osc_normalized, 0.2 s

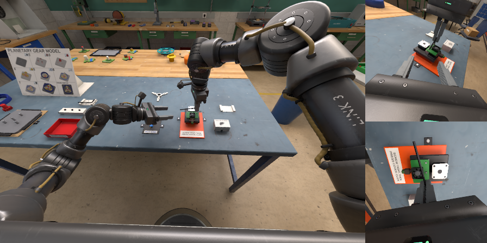R 615 -59 97, 0 0 -100, 98 19 0, 3. L 574 88 101, 44 -83 -34, -89 -46 0, 60. Base. Head 1 48. Camera 129 2 522, 68 2 -74, 3 -100 0

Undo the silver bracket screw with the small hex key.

[-0.010, -0.006, 0.000, 0.002, -0.007, 0.680, 1.00, 0.000, 0.000, 0.000, 0.000, 0.000, 0.000, -0.10, 0.000, 0.000, 0.000, 0.000, 0.000]
